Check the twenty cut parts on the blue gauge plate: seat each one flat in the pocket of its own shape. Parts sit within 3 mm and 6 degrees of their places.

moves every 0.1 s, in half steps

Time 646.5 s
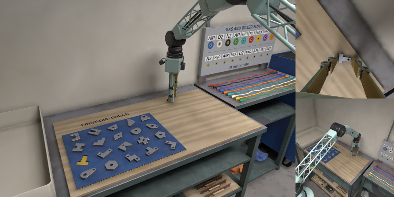C526 R538641549500600500532500595062e584494460

hold
hold
hold
hold
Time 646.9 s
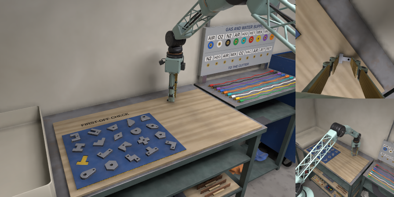C526 R538641549500600500532500595051e584494460

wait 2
R500494500
R498484499
R495462496
R490446488500498500500
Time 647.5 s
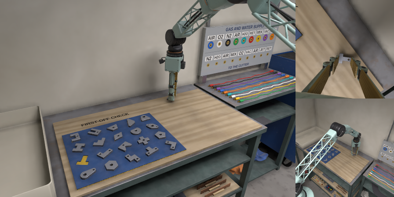C526 R538638549500600500532500595051e584492459

R476448468
R456466445500496500500
R435486421500496500500
R421494403498494499500
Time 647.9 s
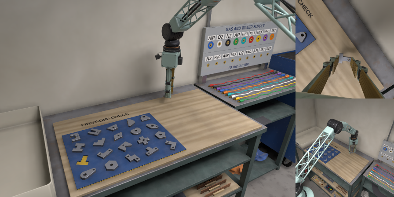C526 R530630539500600501530499595051e581483451

R412498393498494499500
R410500390498492499500
R410498390498492499500
R410498390497494501500
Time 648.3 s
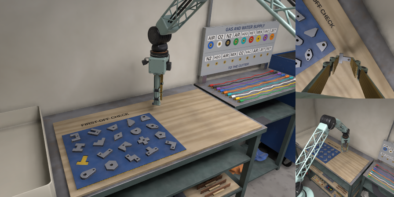C526 R513630516501600502525498597051e570476438

R409498390496494500500
R410498390496494500500
R411500388496492500500
R410500390497492503500
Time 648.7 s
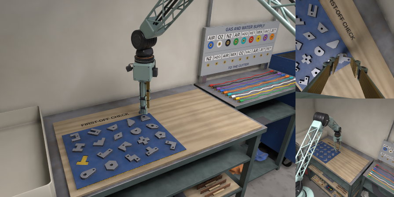C526 R495630492501600501520499598051e559472425

R410500390497494503500
R410498390497494501500
R410498390497494501500
R410498390497492501500
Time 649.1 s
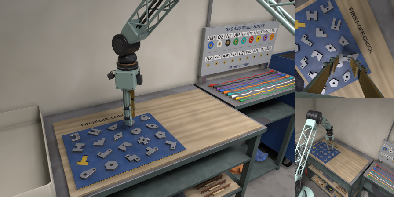C526 R478630469501600501516499599051e549471411

R409500390497492501500
R409502388497494501500
R409500390497494503500
R410500390499494504500
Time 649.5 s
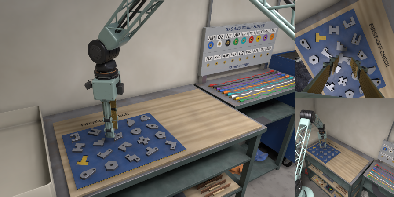C526 R460630446501600501511499599051e538472398

R412498393499492504500
R415502396
R428510412497494501500
R444522432
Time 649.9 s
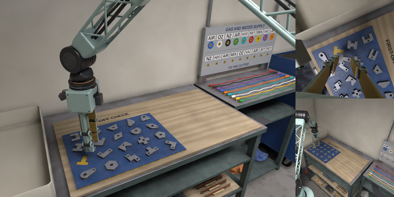C526 R444630424501600502507498600051e529475385

R465532457497496503500
R482532480
R496526494
R499516502
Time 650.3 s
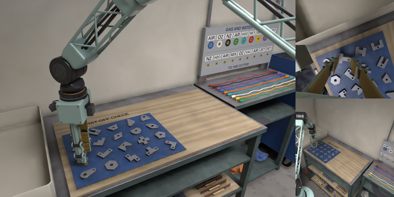C526 R439637418500600500505499600051e525479382

R501504503
hold
hold
R500502500
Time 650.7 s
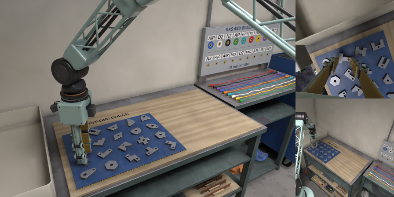C526 R439638418500600500505500600051e525480383

R501506498
R501510498
R500510500
R500508500
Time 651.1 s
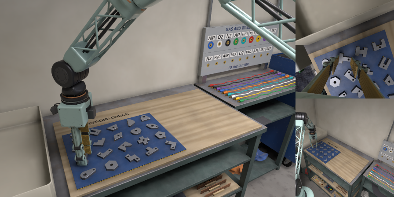C526 R439640418500600500505500600051e524480383

R500506500
hold
hold
R500502500500500500510
R500502500500500500508
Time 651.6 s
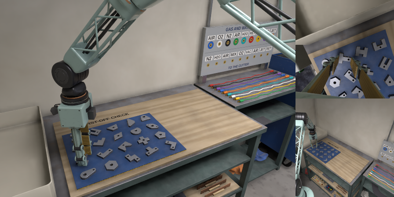C526 R439640418500600500505500600051e524481383

hold
hold
hold
hold
R500496500
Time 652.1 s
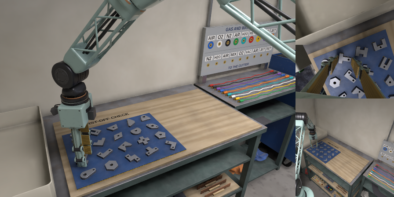C526 R439640418500600500505500600059e524481383

R500490500
R500472500
R502450501
R509428505500500500540
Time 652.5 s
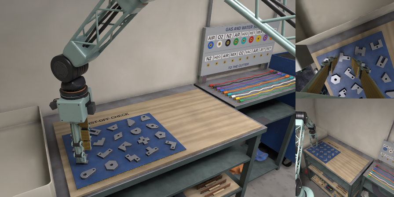C526 R439635418500600500505500600059e526478382

R520418509500500500540
R535416519500500500540
R555416529499500497540
R564430534499500497540
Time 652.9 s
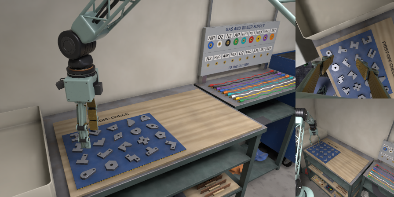C526 R448616423499600501505500600107e535466382

R562448534499500497540
R549472524499500497540
R529490515499500497540
R512500507499500497534
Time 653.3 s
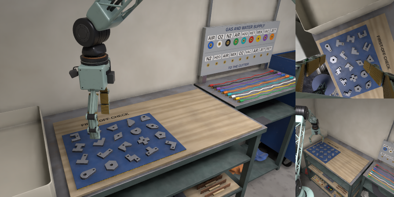C526 R456610427499600500505500600164e544459384

hold
R501500503
hold
hold
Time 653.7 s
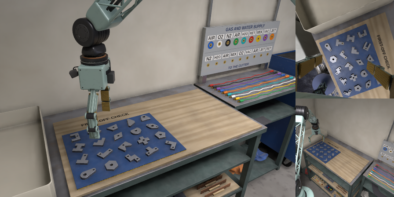C526 R456610428500600500505500600176e544459385

hold
hold
hold
hold
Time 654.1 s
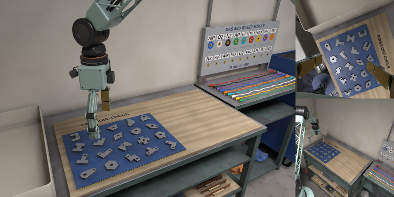C526 R456610428500600500505500600176e544459385

hold
hold
hold
hold
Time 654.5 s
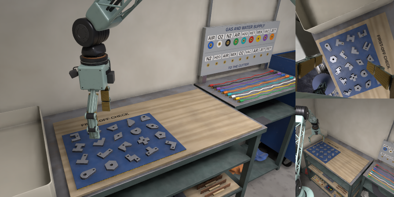C526 R456610428500600500505500600176e544459385

done
